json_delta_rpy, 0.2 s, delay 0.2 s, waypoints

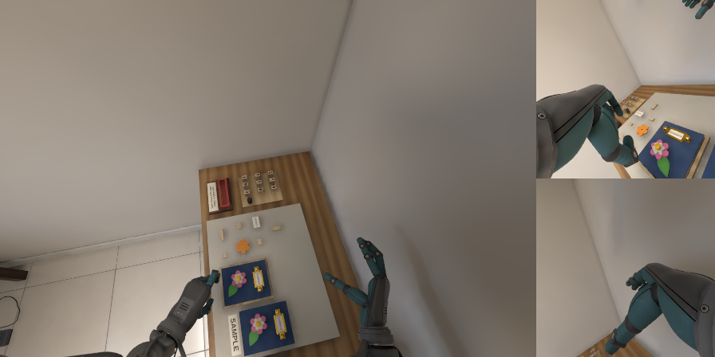R 372 -126 343, 62 68 -38, 77 -44 46, 96, tips 15 -12 123, 21 106 124, 4 106 125, -13 107 122. L 217 174 209, 36 -14 -92, -93 -2 -36, 25, tips 17 -20 106, 16 -75 107, 7 -44 74, -10 -40 66. Base. Camera 223 21 901, 48 15 -87, 31 -95 0

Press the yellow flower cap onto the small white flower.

{"done": true}
